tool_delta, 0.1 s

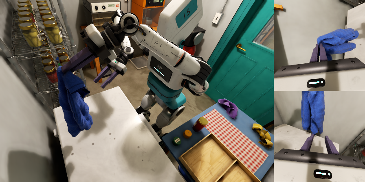R -167 513 517, -59 38 -71, -77 0 64, 51. L -216 291 350, -79 51 -33, 40 85 35, 5. Base. Camera 1646, 6 73 68, 100 -9 0

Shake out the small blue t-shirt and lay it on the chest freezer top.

R505496509495502502497 L500500500500500500495 B500500500
